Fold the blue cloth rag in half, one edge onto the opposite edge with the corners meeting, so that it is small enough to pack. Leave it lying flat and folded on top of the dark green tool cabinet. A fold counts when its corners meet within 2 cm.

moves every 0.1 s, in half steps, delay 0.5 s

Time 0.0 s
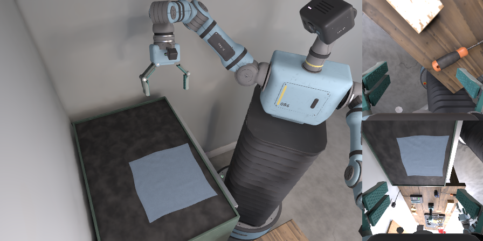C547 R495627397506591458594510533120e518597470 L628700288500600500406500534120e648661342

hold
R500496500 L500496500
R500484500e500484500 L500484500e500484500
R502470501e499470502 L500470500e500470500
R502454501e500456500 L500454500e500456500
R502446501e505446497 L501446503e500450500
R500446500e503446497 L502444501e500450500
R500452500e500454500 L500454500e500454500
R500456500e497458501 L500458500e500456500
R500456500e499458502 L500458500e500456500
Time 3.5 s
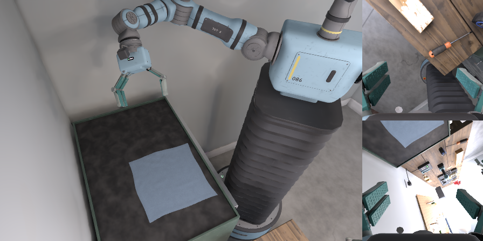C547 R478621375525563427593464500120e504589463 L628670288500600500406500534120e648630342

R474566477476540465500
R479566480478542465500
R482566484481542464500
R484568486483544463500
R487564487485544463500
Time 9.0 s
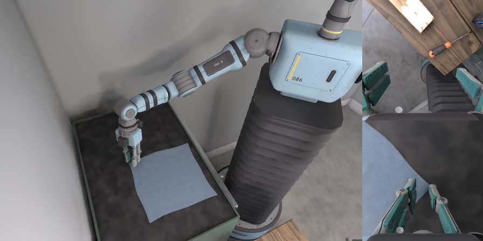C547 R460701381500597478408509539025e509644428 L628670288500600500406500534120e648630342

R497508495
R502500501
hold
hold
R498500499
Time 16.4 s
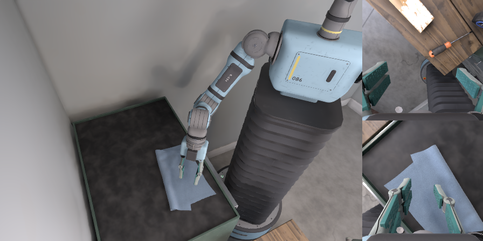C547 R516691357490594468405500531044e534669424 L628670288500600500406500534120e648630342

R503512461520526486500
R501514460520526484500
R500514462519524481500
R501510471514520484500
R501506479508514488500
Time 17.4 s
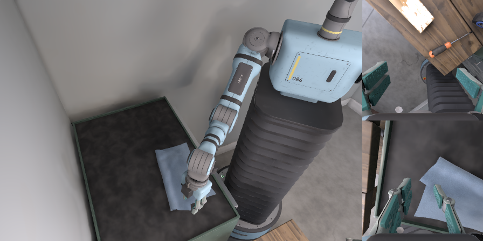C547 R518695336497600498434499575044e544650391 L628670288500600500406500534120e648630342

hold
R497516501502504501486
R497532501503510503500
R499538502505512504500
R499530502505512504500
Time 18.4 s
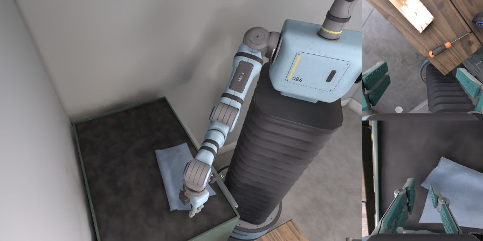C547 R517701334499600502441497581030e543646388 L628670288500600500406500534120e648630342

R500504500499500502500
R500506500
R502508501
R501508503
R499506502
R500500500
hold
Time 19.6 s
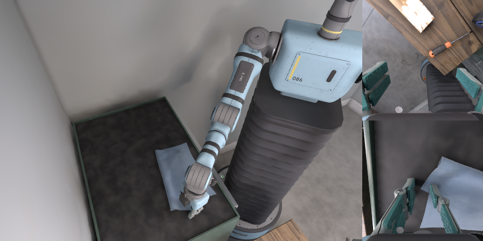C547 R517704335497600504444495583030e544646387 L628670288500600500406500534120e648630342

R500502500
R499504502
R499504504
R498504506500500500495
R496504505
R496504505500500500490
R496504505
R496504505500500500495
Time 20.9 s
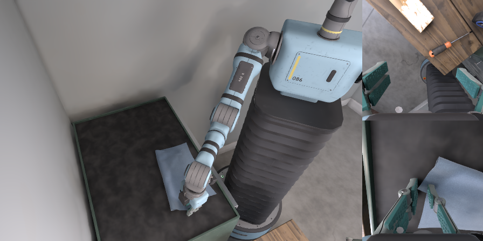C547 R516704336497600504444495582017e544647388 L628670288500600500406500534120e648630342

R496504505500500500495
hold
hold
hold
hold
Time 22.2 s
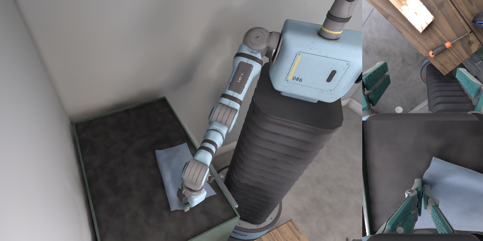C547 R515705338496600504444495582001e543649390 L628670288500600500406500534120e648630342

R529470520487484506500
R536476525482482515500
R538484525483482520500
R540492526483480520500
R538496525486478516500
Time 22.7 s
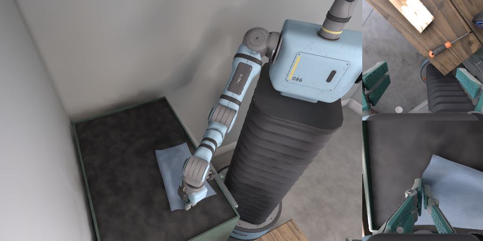C547 R516702338498600501443498582001e543651392 L628670288500600500406500534120e648630342

R529498520494480506500
R521498513503484497500
R512498508506490494500
hold
R500500500
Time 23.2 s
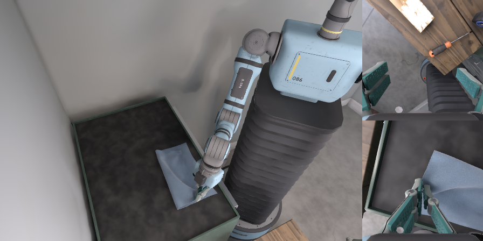C547 R525697344485598485431501573001e552667403 L628670288500600500406500534120e648630342

hold
hold
R503498503494500504500
R507496504489498509500
R514490509485494514500
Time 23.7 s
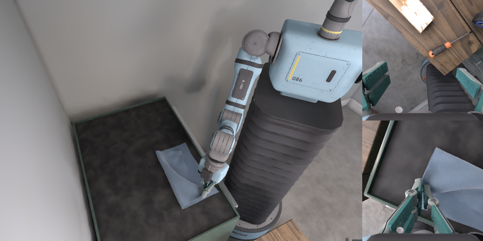C547 R529697347486598482423501564001e555670407 L628670288500600500406500534120e648630342

R521484513482492517500
R525482519485490514500
R530488523491486508500
R533500522497484503500
R531510521499484502500
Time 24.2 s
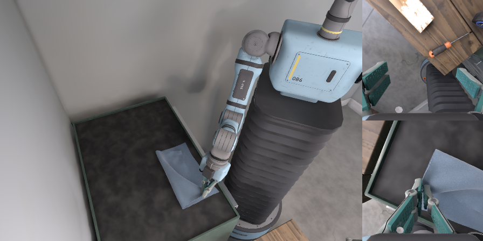C547 R530696348482596477423501563001e557671408 L628670288500600500406500534120e648630342

R526516517500488500500
R517516512503492499500
R510510508
hold
hold
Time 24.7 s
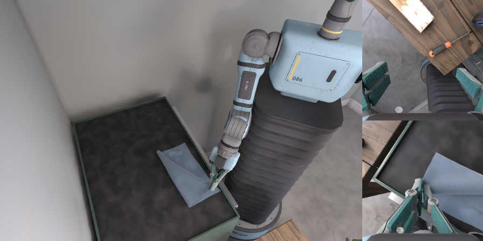C547 R538693352477591465416500554001e567677416 L628670288500600500406500534120e648630342

hold
hold
R500500500
R506506500
R515514499501500498500
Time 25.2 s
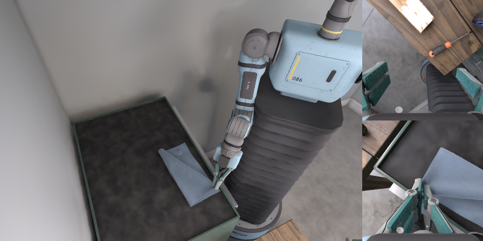C547 R541696355479591465414500550001e572678420 L628670288500600500406500534120e648630342

R521520501501498496500
R520518503503498497500
R516512501501500496500
R514504496499500491500
R510502495492500485512
R506504494487500477500
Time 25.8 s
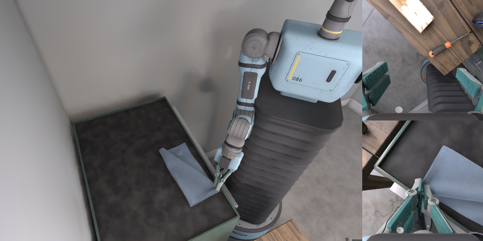C547 R542698354480592466414500550001e573679420 L628670288500600500406500534120e648630342

R504504493484500473526
R504504493486500474500
R506502489490498480508
R510502484
R508496482499498502500
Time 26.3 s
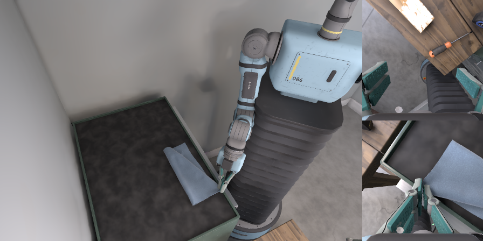C547 R546700354487592464414508550005e574679421 L628670288500600500406500534120e648630342

R508486484506494513500
R503480491505486516510
R494478500499476515500
R478476516492472516500
R464468532489474520500
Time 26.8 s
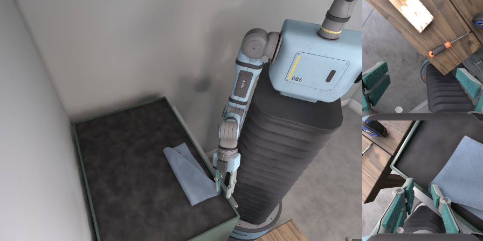C547 R548701351502590456416526548034e564680426 L628670288500600500406500534120e648630342

R457468540491474520500
R456478542496470518500
R459490541502468513500
R462494538507466511500
R466494533510466508500
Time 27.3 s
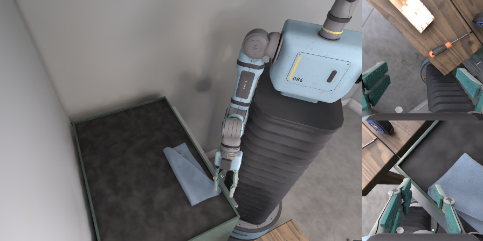C547 R547696350497590456408515535044e565679422 L629670288500600500406500534120e648630342

R468494533514466503500
R468494533515466501500
R466494533515466501500
R468494532514466503500
R468494533512466502500
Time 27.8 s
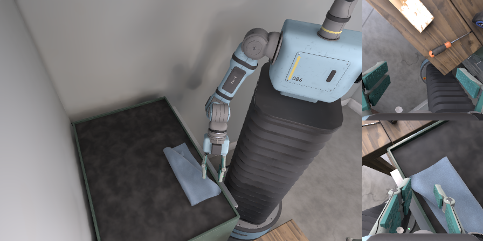C547 R536691361498589454400501506044e546677435 L628670288500600500406500534120e648630342

R468496533511466504500
R469500536511464504500
R471504535511466506500
R471506537511466506500
R471506537511466506500
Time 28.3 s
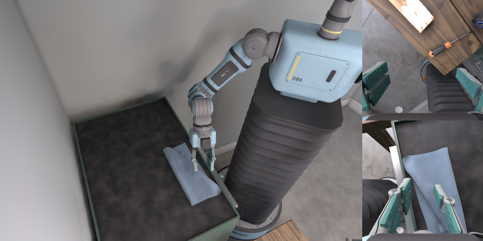C547 R528690370509594466403500475044e527667441 L628670288500600500406500534120e648630342

R471506537510464508500
R471508537509464510500
R472508539509466510500
R472508539508466509500
R472506539508464509500
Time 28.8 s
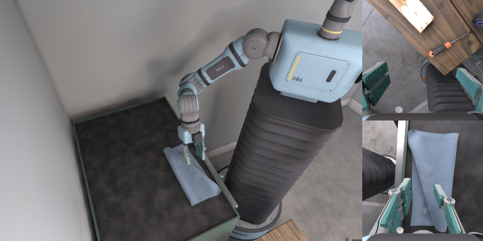C547 R520690379514597478416500446044e518659446 L628670288500600500406500534120e648630342

R474506533506468506500
R480504527504474506500
R487504519503484505500
hold
hold
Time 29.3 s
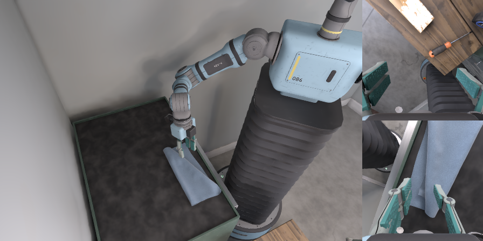C547 R512692389512599490437500423044e514654451 L628670288500600500406500534120e648630342

hold
hold
R506512502503484503490
R509524503504470506500
R511530504504464508500
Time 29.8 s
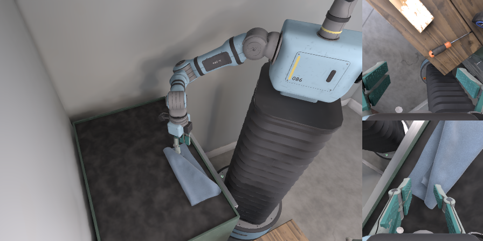C547 R509693394510599494450500413044e511649455 L628670288500600500406500534120e648630342

R513528504502466507500
R509518503500478506500
hold
hold
hold
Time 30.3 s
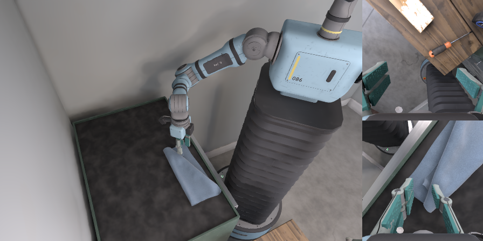C547 R510696394508600497462501408034e514653453 L628670288500600500406500534120e648630342

R508494496504504495494
R515492492506508489500
R518500491
R516512495
R511516498
R504516499
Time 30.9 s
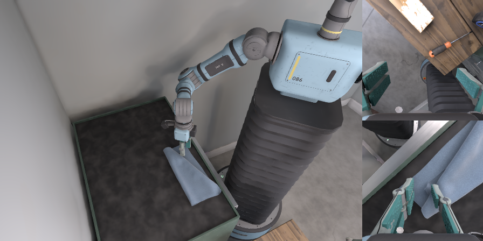C547 R511700395505600499474500403034e517657453 L628670288500600500406500534120e648630342

R494512500
R485508499
R483504501
R485502499
R491500501
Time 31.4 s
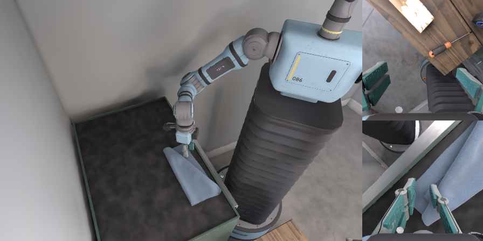C547 R515700393509600501471504404028e520660449 L628670288500600500406500534120e648630342

hold
hold
hold
R499500497
R497502495
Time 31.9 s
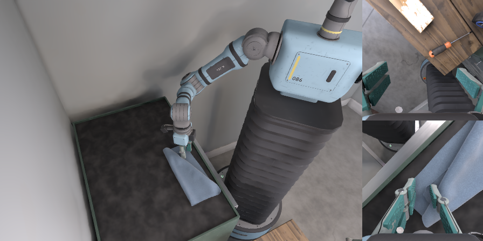C547 R512703393510600501471504404028e519660449 L628670288500600500406500534120e648630342

R497502495
R499504497
hold
R500504500
hold
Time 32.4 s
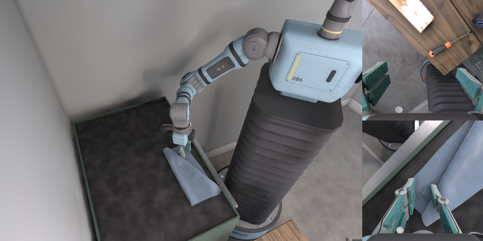C547 R511703393509600501471503404028e519660449 L628670288500600500406500534120e648630342

R500504500
R500500500
hold
hold
hold
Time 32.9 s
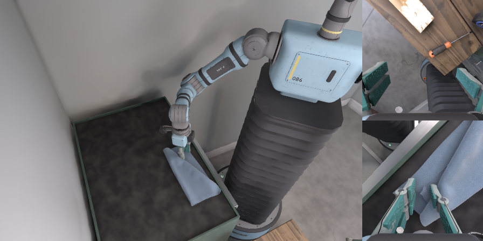C547 R511703392509600501471504404028e520661448 L628670288500600500406500534120e648630342

hold
hold
hold
hold
R501500498
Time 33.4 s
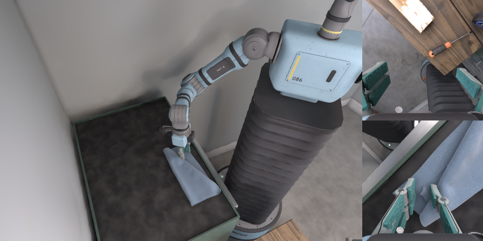C547 R511704392509600501471503404028e520661448 L628670288500600500406500534120e648630342

R500498494502500501494
R498498493
R498500493500500500491
R498500493
R498500493500500500494
R498498493
R500498494500500500497
R500500494
R499500496
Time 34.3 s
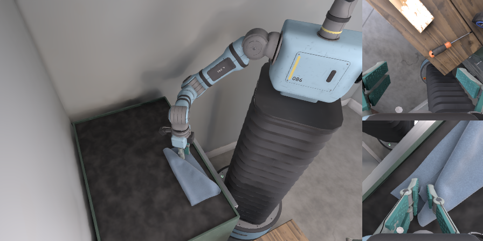C547 R511704391509600501471504404016e521661446 L628670288500600500406500534120e648630342

R499500497
hold
hold
R500498500500500500495
hold
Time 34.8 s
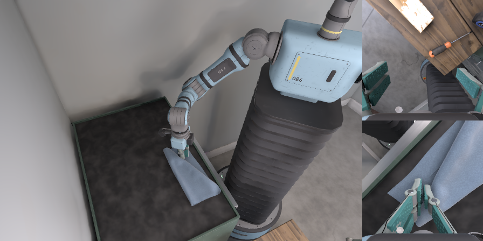C547 R510704389510600502471504404003e521662444 L628670288500600500406500534120e648630342

R500500500
hold
hold
hold
hold
hold
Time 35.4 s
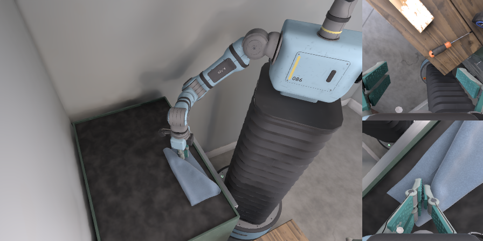C547 R510703389510600502471504404002e521662443 L628670288500600500406500534120e648630342

R501488504497504501500
R501476509496508501500
R500466513491510495500
R499458515491512490500
R496452513494514492500
R493450508497516495500
R487450502496514492500
R484452497496512488500
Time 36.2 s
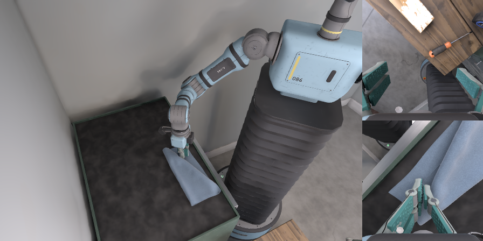C547 R510701389508600500468502405002e520661446 L628670288500600500406500534120e648630342

R485460495497510491500
R489470494499508497500
R495484496
R498494499
hold
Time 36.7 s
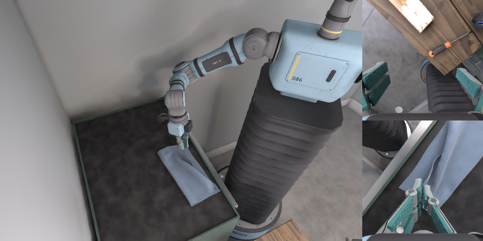C547 R509689392513599493458499409002e510648453 L628670288500600500406500534120e648630342

hold
hold
hold
R506508508501496503500
R511516516503490505500
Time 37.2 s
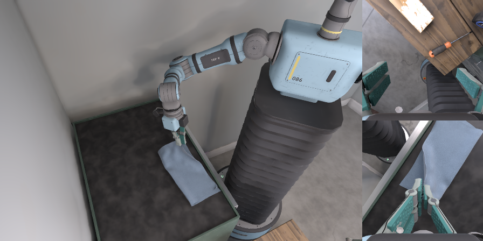C547 R506683391517598491453500412002e508643453 L628670288500600500406500534120e648630342

R516526529504484506500
R519534536504478506500
R519542538503478505500
R516544535502480507500
R513546532504482508500
R508546528503484509500
R503540522502486507500
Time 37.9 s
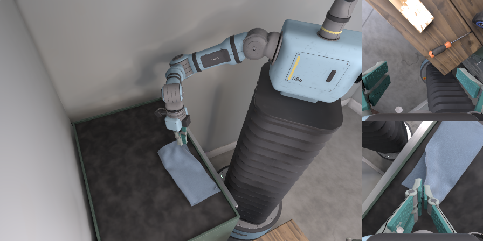C547 R508686394514599493458500409002e508643456 L628670288500600500406500534120e648630342

R502532518501490503500
R501518509
hold
hold
R500498500
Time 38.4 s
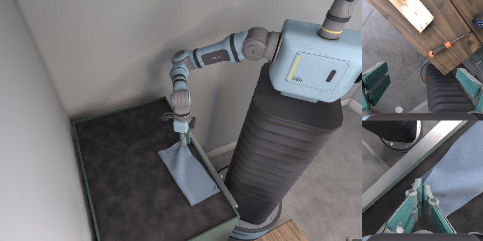C547 R512698403508600498475500403001e510643464 L628670288500600500406500534120e648630342

hold
hold
R504490501502494501500
R505482504506488500500
R507488504511482498500
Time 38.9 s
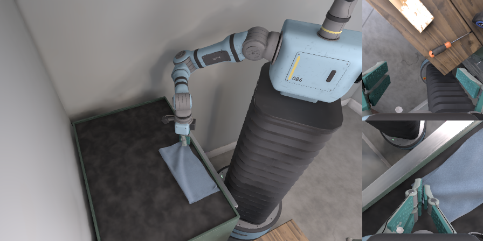C547 R512702405507600499479500402001e511645465 L628670288500600500406500534120e648630342

R511498506515482494500
R507508504515484494500
R503514503515486494500
R502512507509490497500
R502506511504496499514
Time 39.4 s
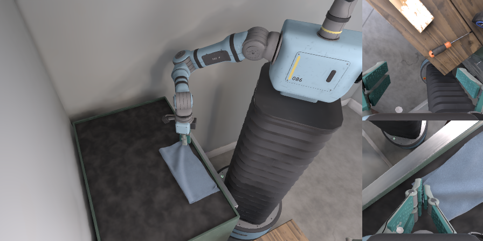C547 R513701405507600501483502401001e511645465 L628670288500600500406500534120e648630342

R501502515
R500500513
R497500516
R496498518
R496500520
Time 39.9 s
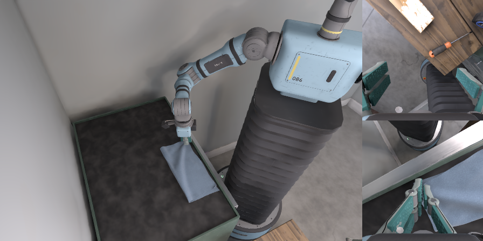C547 R514702406511599513497513401001e516655458 L628670288500600500406500534120e648630342

R496498520
R492490516497504501500
R492478510497508503514
R492462497495512503500
R491452484491516501526
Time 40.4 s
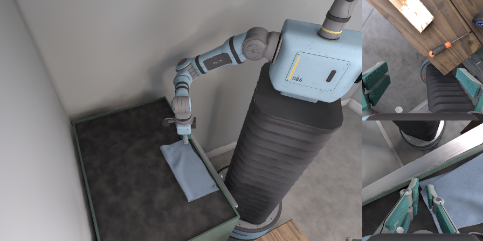C547 R514702410511599513497514401016e514650462 L628670288500600500406500534120e648630342

R492456468485522499500
R498466457482522498500
R500482468488516498500
R501494485494506498500
hold
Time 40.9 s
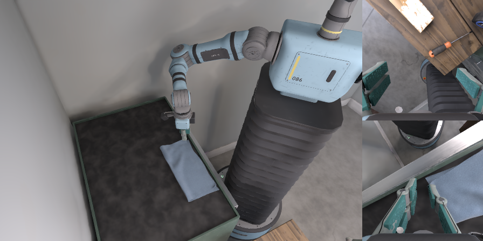C547 R512698413509599510492511401030e508637467 L628670288500600500406500534120e648630342

hold
R501506498497488501460
R501510498496474505460
R505512497497464508460
R507512498499462508472
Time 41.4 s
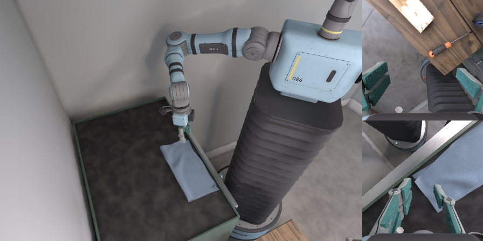C547 R511691406510599500478502403044e503624466 L628670288500600500406500534120e648630342

R508514501499462508500
R508516503500462506500
R507516504500462506500
R506514502498466506500
R505516504498474506500
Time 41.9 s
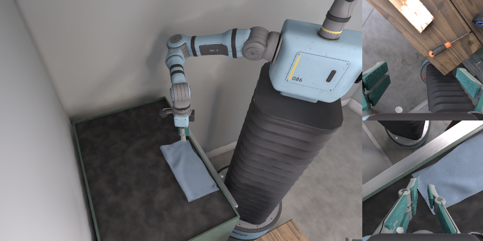C547 R511693406508600499493500400010e505629466 L628670288500600500406500534120e648630342

R503516505499482504500
R500518506
R499520510
R498520512500500500500
R497516509
